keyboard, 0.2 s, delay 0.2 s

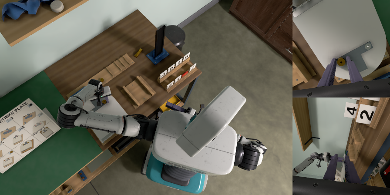R 126 1286 439, -89 -1 46, 0 100 1, 22. L -281 1314 469, 0 100 0, -95 0 -32, 33. Base. Camera 1388, -1 94 35, 100 1 0

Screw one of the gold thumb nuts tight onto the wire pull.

L> s1 q22
